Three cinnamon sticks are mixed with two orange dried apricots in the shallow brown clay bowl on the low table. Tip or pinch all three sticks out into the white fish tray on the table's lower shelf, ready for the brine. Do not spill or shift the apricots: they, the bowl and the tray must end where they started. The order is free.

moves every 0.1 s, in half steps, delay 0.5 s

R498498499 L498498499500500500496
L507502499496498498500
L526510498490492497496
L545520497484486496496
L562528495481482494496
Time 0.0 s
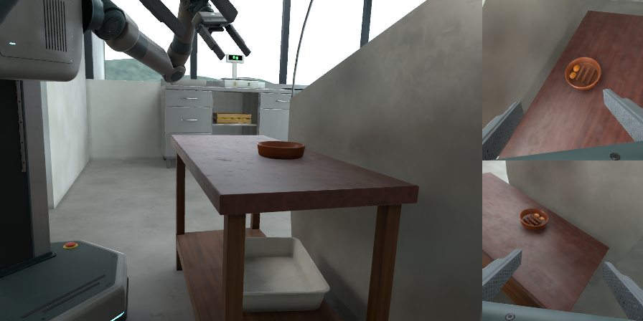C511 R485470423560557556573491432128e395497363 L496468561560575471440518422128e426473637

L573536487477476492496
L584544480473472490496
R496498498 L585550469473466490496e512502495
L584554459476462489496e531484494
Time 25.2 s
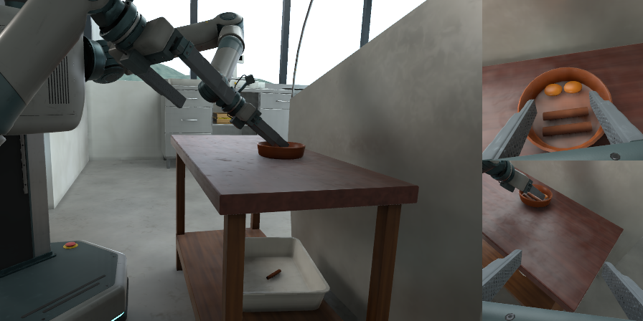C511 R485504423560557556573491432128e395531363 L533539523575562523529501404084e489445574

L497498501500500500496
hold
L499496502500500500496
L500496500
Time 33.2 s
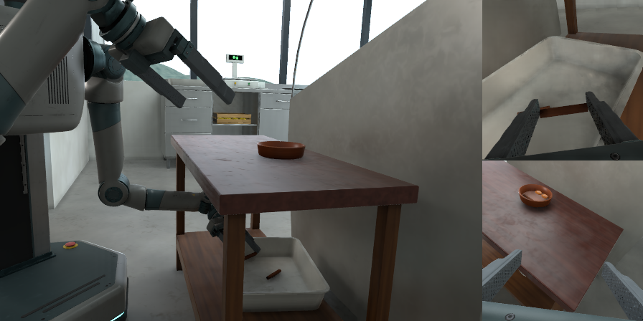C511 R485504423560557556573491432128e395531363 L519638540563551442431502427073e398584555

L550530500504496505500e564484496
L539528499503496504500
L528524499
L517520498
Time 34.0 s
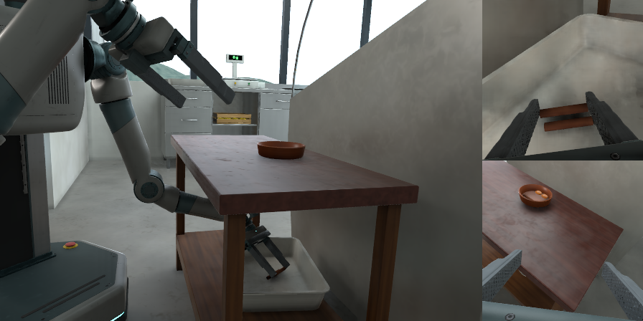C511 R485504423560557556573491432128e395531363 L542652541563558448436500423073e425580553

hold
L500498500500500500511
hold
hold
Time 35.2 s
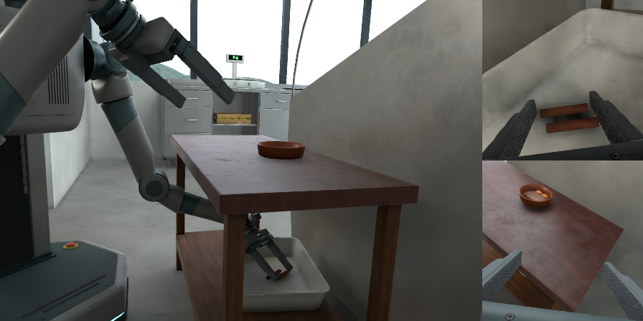C511 R485504423560557556573491432128e395531363 L544654541563558448436500423084e427579553

L413440493497502496500e396522491
L396442491497504494500e382518491
L383444489497506494500e374512493
L376448485497508494500e375504496
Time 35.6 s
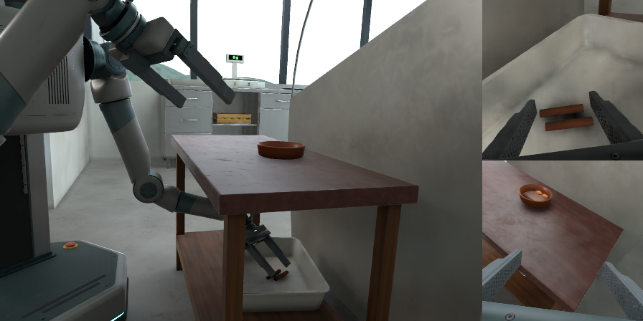C511 R485504423560557556573491432128e395531363 L540649542563558449437501423084e423580554

L373452483497510494500e377498497
L370458484497512494500e377492499
L367464485497514494500e383486502
L367468485496516495500e386480509
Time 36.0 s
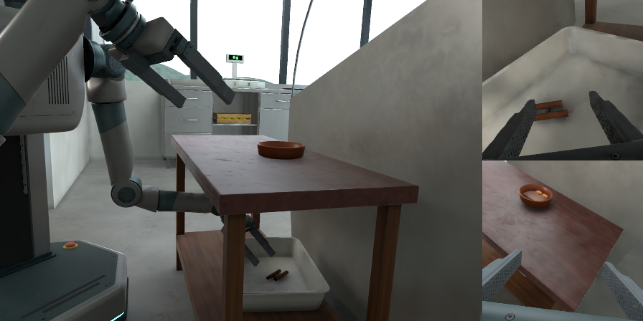C511 R485504423560557556573491432128e395531363 L522638541564556447435502424084e399585552

L364472486497518496500e390474513
L365472488497520496500e396470519
L364468490496522498500e400466521
L368462496495524497500e406462526
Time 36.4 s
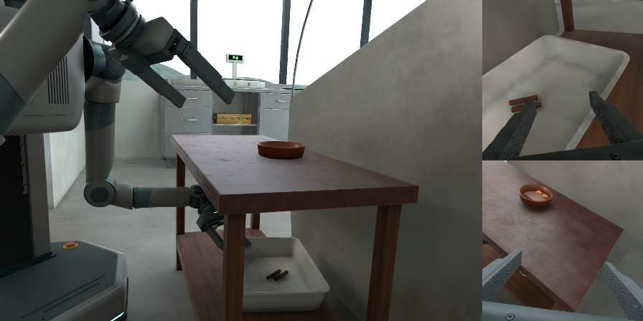C511 R485504423560557556573491432128e395531363 L502631538563554443432503427084e382584552

L368454499495524497500e409456530
L375442505495524497500e413452535
L382430509494522499500e418450538
L392416514492520498500e424448539
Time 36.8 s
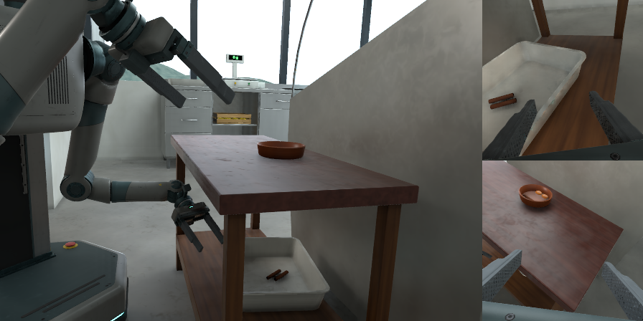C511 R485504422560557556573491432128e395531363 L476625536556552436423504436084e358579554

L401406519492516498500e429446539
L412396523490514497500e433446539
L420392525490512497500e441444538
L430386528490510497500e447444539
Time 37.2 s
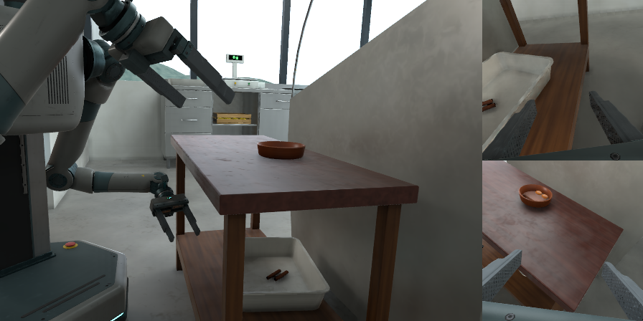C511 R485504422560557556573491432128e395531363 L454616536548550428416503446084e341570559

L438382530490508497500
L446378532490506497500
L454374534489504499500
L462372536489502499500
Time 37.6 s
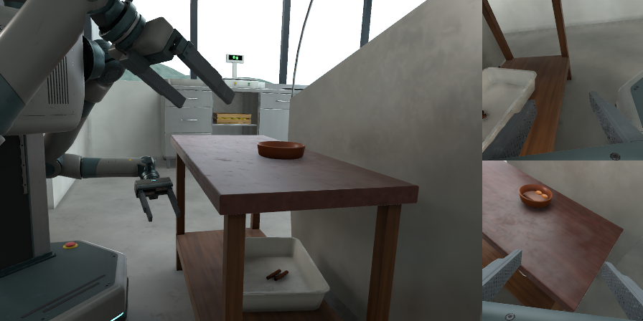C511 R485504422560557556573491432128e395531363 L437599540542546422411502454084e329561566

L473372538489500499500e483468532
L483370539e502490522
L496370541492496498500e518508521
L510372544494494499500e536516535
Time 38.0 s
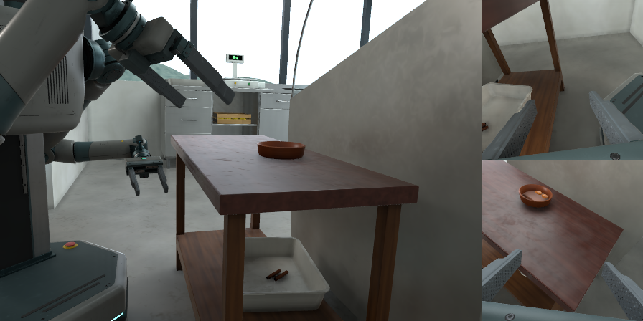C511 R485504422560557556573491432128e395531363 L427578545540542418410501457084e320550573

L524376547495492502500e543508560
L545382547496490503500e564514576
L565392549498486504500e574500595
L585404549503482504500e580490607
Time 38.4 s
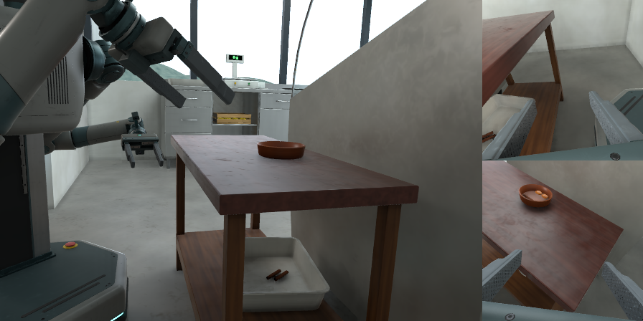C511 R485504422560557556573491432128e395531363 L424558551540539417410500457084e318545578

L598416546504480505500e600494609
L611428542506478506500e611490606
L620440538505476507500e615478603
L626450532507474508500e608458602
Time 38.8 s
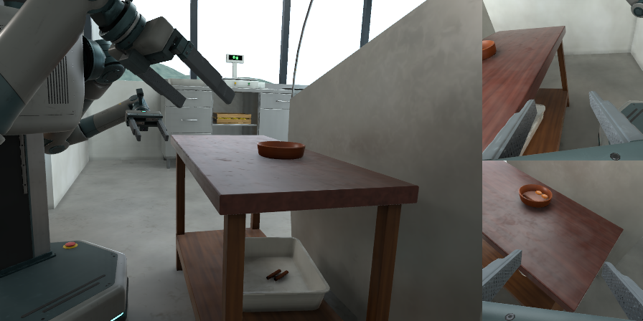C511 R485504423560557556573491432128e395531363 L430535560544539419413497451084e328546591

L629458527509472509500e626470587
L633464520509470509500e636472576
L636468514510468510500
L637474508510466510500
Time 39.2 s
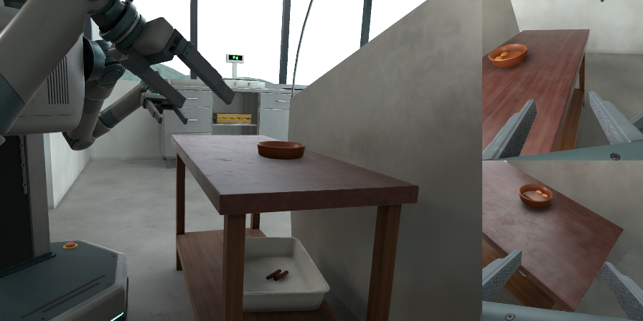C511 R485504423560557556573491432128e395531363 L448522568551544427420495441084e346543611

L635476498510466510500
L633478486509464509500
L631482473510462510500e662434538
L621484457510458510500e673428526
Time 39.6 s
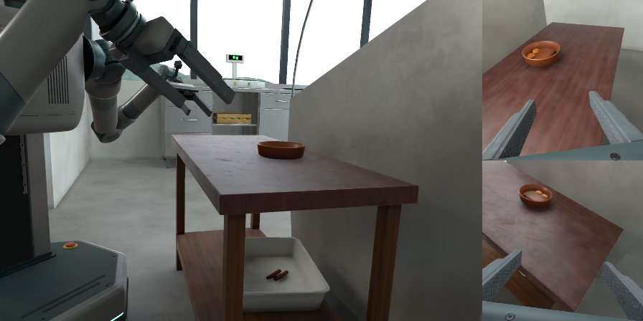C511 R485504423560557556573491432128e395531363 L471516572559552438431493428084e369536626

L615484444510456510500
L600488429509454509500
L586494417509456509500e687364488
L566504413509458509500e682362467
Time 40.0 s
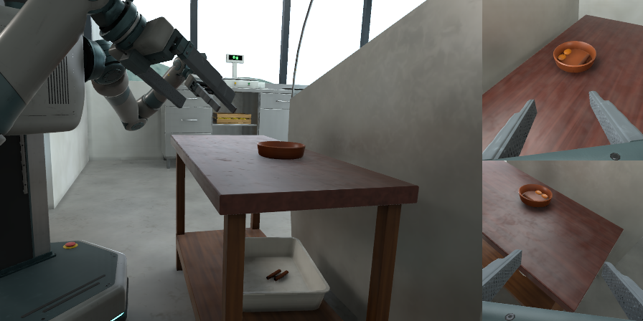C511 R485504423560557556573491432128e395531363 L495513570566560455447493415084e393523637

L549508418508462511500e664352455
L538512425506466510500e641338442
L530518428505468512500e626322427
L524526427504468514500e618320409
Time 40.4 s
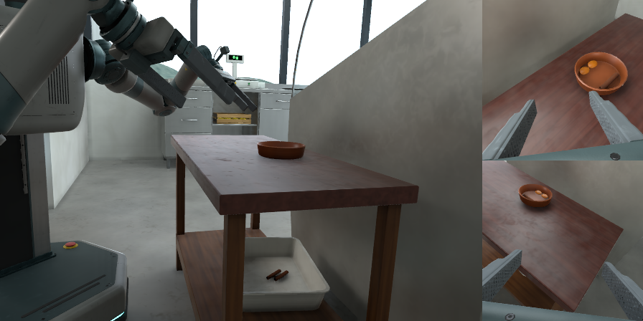C511 R485504423560557556573491432128e395531363 L514512558570567476472495404084e425504638

L520532425502468517500
L516538420501466519500
L511544422500468521500
L507546429498470520500
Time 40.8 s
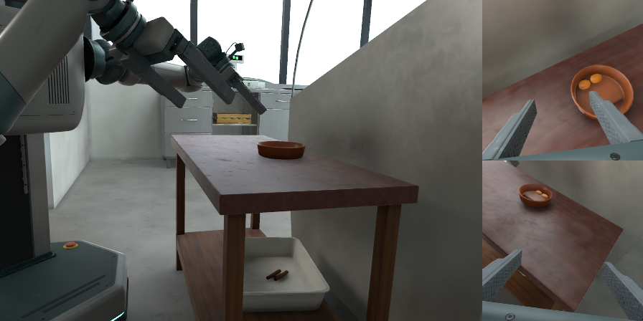C511 R485504423560557556573491432128e395531363 L521514546569572492491498400084e446484632

L503542440497476519500
L502534454497480514500
L500522466497486510500
L499510481
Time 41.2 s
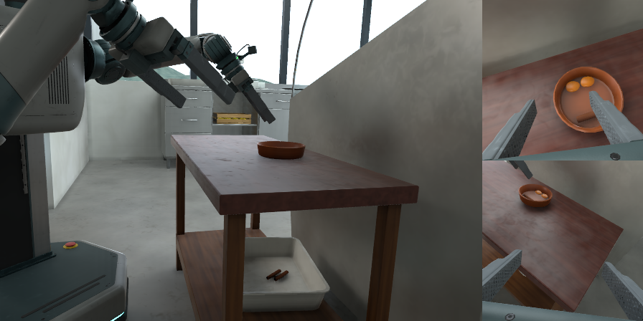C511 R485504423560557556573491432128e395531363 L526521531560580509514500401084e471449607

hold
hold
hold
hold
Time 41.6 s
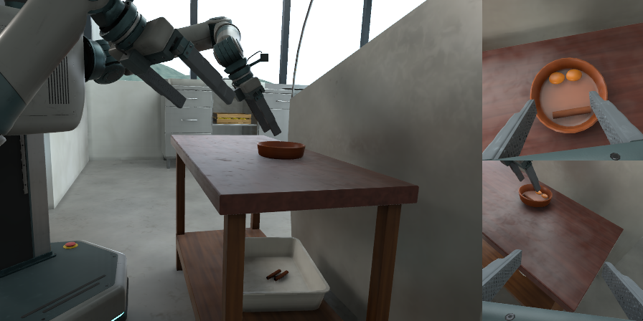C511 R485504423560557556573491432128e395531363 L527528522550585515528501404084e480443591

L502502501497500505500
L504510502497500510500
L505520503495500513500e500502500
L505530503496500516500e502494492
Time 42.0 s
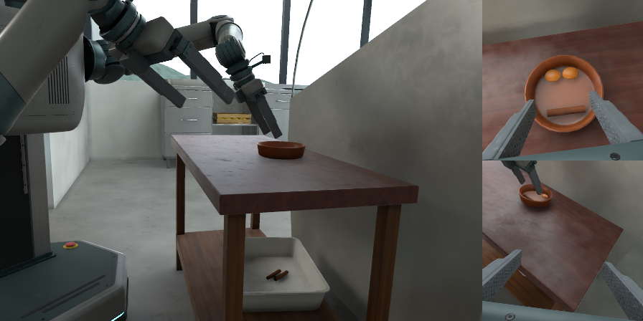C511 R485504423560557556573491432128e395531363 L526529521549586515528501404084e481443590

L504536502496500516500
L504538502496500511500
L502536501496502507500
L500530500498500504500e508500486
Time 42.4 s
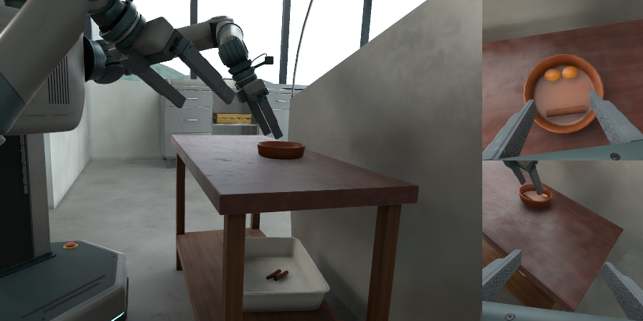C511 R485504423560557556573491432128e395531363 L527531521545588514528501404084e481444591

L498524499e507492483
L497520501e505488482
Le503494490
hold
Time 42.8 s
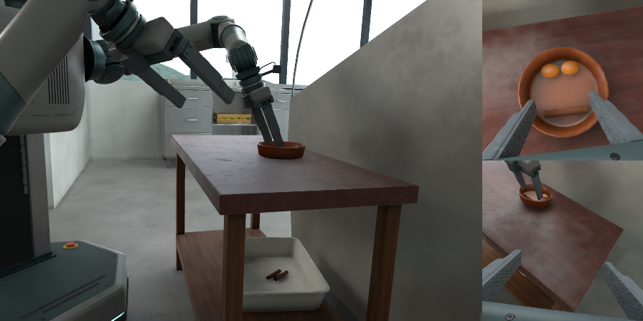C511 R485504423560557556573491432128e395531363 L528538522538592512528500404084e481444590

L496506503500500500496
hold
L497502501500500500496
hold
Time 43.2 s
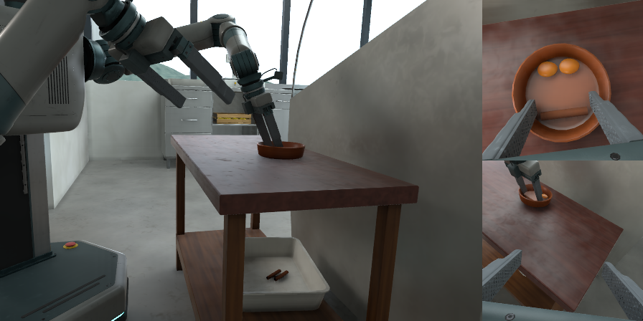C511 R485504423560557556573491432128e395531363 L529541521538592512528500404084e482443588

L498496499500500500496
hold
L498496499500500500496
hold
